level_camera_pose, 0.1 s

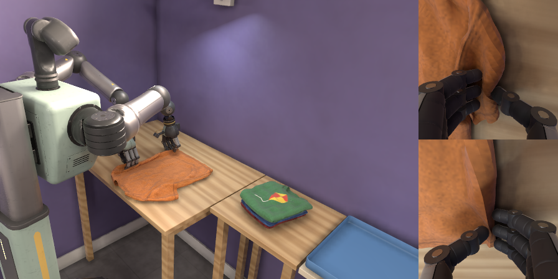R -138 768 1473, 14 99 6, -69 5 72, 3, tips 0 -8 141, 23 14 144, 0 13 145, -23 14 145. L -336 771 1305, 7 100 -6, -76 9 64, 12, tips 0 13 141, 23 -17 145, 0 -17 144, -23 -17 144. Base. Camera 788, 3 43 90, 100 -6 0
R465692618514599506431505572003t500500500i500500500m500500500r500500500 L416693576507600494424509564012t500500500i500500500m500500500r500500500 B500500500

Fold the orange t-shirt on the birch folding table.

R466693618514599505431506572000t500503499i500496500m500497500r500497500 L416693576507600494424509564006t500496499i500503499m500503500r500503500
